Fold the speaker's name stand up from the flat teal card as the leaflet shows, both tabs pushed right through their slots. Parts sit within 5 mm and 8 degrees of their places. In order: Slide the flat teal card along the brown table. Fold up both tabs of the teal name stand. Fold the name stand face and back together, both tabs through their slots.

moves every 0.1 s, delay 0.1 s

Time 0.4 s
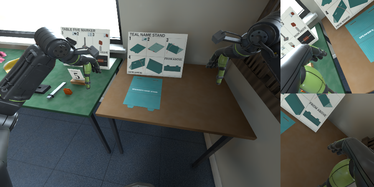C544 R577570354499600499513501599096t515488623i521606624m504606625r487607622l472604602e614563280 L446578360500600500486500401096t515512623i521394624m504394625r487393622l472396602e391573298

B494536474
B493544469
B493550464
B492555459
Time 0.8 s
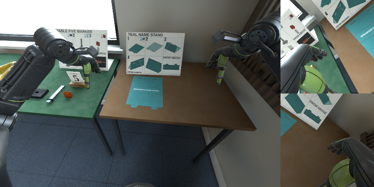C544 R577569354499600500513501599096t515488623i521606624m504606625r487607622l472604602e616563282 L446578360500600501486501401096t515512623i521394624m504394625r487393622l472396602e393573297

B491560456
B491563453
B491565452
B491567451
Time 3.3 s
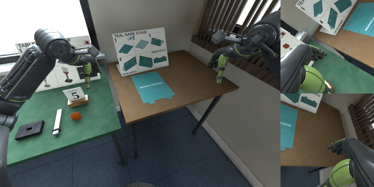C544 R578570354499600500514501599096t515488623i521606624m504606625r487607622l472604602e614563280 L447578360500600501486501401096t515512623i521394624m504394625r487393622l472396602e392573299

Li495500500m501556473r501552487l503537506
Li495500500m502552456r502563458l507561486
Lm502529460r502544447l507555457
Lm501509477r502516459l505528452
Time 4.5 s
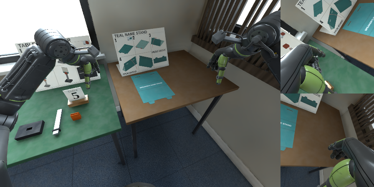C544 R578570354499600500514501599093t515488623i519606624m504586623r487592623l472599605e614563280 L447578360500600501486501401071t515512623i515395624m506457575r490461567l479461560e392573299

Ri498500500m502481468r502476454l504461454
Rm501495486r501496475l502487462
Rm500499493r500500493l500501484
Rm500500495l501500495
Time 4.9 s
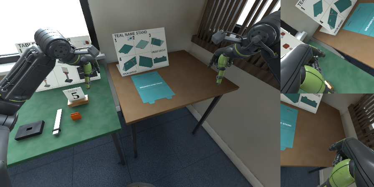C544 R578570354499600500514501599072t515488623i516605624m506544579r490540569l478539563e614563280 L447578360500600501486501401071t515512623i515395624m506457575r490460566l479461559e392573299

Rr500500498
R498499499500500501500l501500498
R494501499500500503500
R489502500500500507500l500500499e500501500
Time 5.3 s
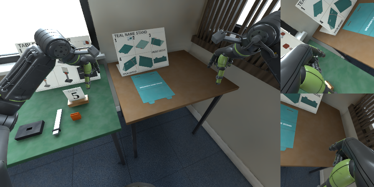C544 R577570354498600500514501599072t515488623i516605624m506544574r490540566l479539560e614563280 L447578360500600501486501401071t515512623i515395624m506457575r490460566l479461559e392573299

R484503500500501511500e501500499
R480504500500501514500e501503498
R474504500499501518500e500503499
R469504499497502522500e500504499
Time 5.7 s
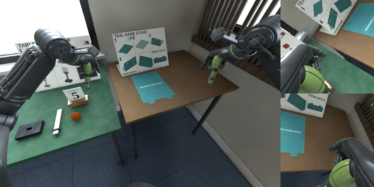C544 R568572355480598499514504599072t515488623i516605624m506544574r490540566l479539560e614564279 L447578360500600501486501401071t515512623i515395624m506457575r490460566l479461559e392573299

R465502497496504525500e501504498
R461500495494505529500e502503497
R459497493491506533500e501503498
R458493492487507536500e501507497
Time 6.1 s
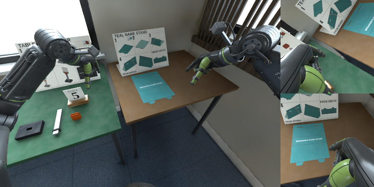C544 R551572354444582494516518597072t515488623i516605624m506544574r490540566l479539560e615565279 L447578360500600501486501401071t515512623i515395624m506457575r490460566l479461559e392573299

R459488491483509539500e501507497
R461483492479510542500e501506497
R466478493474512544500e501505497
R473475496469513545500e501507496
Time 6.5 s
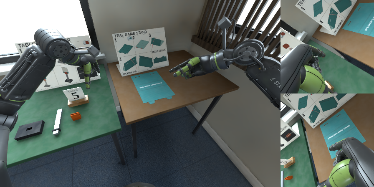C544 R532564350407534489509552585072t515488623i516605624m506544574r490540566l479539560e615567277 L447578360500600501486501401071t515512623i515395624m506457575r490460566l479461559e392573299

R481473501464514546500e501508496
R489473507460514548500e501508496
R498476512456514548500e502507495
R506482518453514548500e501506496
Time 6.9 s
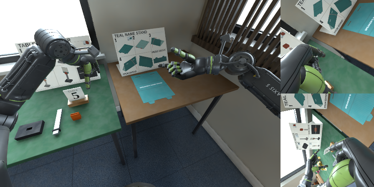C544 R525550353407464512473585546072t515488623i516605624m506544574r490540566l479539560e616570275 L447578360500600501486501401071t515512623i515395624m506457575r490460566l479461559e392573299

R512490523451513547500e501507496
R515498525450512547500e500507497
R514506525450510545500e499503500
R509512522451509542500e498501502
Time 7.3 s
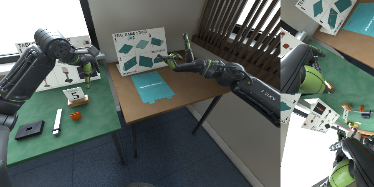C544 R532547366453441566421561498072t515488623i516605624m506544574r490540566l479539560e617573274 L447578360500600501486501401071t515512623i515395624m506457575r490460566l479461559e392573299

R504517518454508540500e497498505
R499521514456507538500
R497525511457507535500
R495527507459508534500e496492508
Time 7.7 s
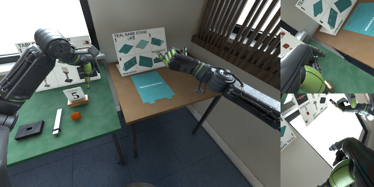C544 R535557375487483598401498487072t515488623i516605624m506544574r490540566l479539560e616571275 L447578360500600501486501401071t515512623i515395624m506457575r490460566l479461559e392573299

R495530503462509531500e496491508
R496531500464511529500e496493507
R496532496465512528500e496492507
R497531494467512525500e496491507
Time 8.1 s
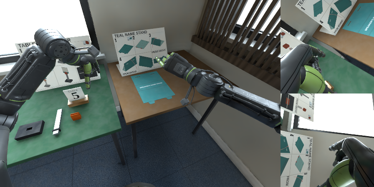C544 R533573376497536593413453516072t515488623i516605624m506544574r490540566l479539560e614569279 L447578360500600501486501401071t515512623i515395624m506457575r490460566l479461559e392573299

R499531492470513523500e497492506
R500529490473514520500e496493506
R501527489476514517500e497493505
R501524489479513515500e497492505
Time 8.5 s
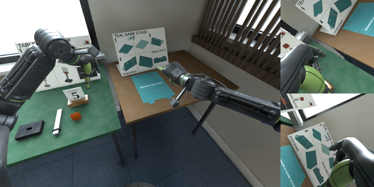C544 R532588372496571570438443555072t515488623i516605624m506544574r490540566l479539560e613566281 L447578360500600501486501401071t515512623i515395624m506457575r490460566l479461559e392573299

R502522489482513512500e496495505
R503517490484512510500e497495504
R503515491487510508500e498495503
R503512492490508506500e499496502
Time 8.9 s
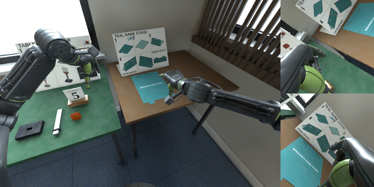C544 R533597368493585552458450576072t515488623i516605624m506544574r490540566l479539560e612563283 L447578360500600501486501401071t515512623i515395624m506457575r490460566l479461559e392573299

R502508494493507505500e499496502
R501505495495505503500
R500502497
hold
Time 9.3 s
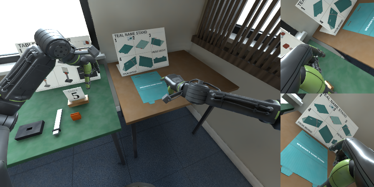C544 R534602365491590542471458586072t515488623i516605624m506544574r490540566l479539560e611562284 L447578360500600501486501401071t515512623i515395624m506457575r490460566l479461559e392573299

R501499499
R501499499500500500500
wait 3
R500498498
hold
R501498499
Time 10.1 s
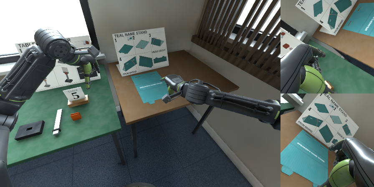C544 R534602365491591542471458586072t515488623i516605624m506544574r490540566l479539560e611562284 L447578360500600501486501401071t515512623i515395624m506457575r490460566l479461559e392573299

R501498499
hold
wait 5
R499502505t500509501i499491501 L519507496504499496500t500491502i500515502
R497505511t500512501i499489501 L538515493508497492500t500488502i500517502
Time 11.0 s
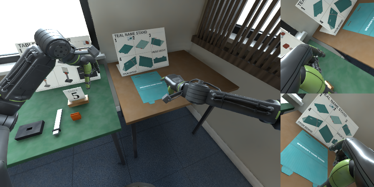C544 R534602364491590542471458586072t515488623i516605624m506544574r490540566l479539560e611562284 L447578360500600501486501401071t515512623i515395624m506457575r490460566l479461559e392573299

R495507513t500513501i500487501 L546518491509497491500t500488501i500515501
R495507513t500512500i500487500 L546517491510497491500t500489500i500511500
R495506513t500513500i500487500 L546517490510497490500t500491500i500511500
R496506513t500513500i500488500 L545516489510497489500t500490500i500511500
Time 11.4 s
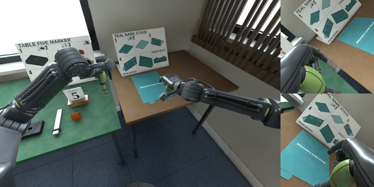C544 R532605370492591541471458586050t515502624i515590625m506544574r490540566l479539560e607564287 L465586358512598513491515401049t515498625i515413626m506457574r490460566l479461559e398582299

R496507513t500512500i500487500 L545515488511497489500t500490500i500511500
R495507514t500511500i500488500 L546514488511496490500t500491500
R495507515t500509500i500495500 L546514487511496490500t500491500i500506500
R494507515t500507500i500495500 L546514486511497489500t500491500i500505500
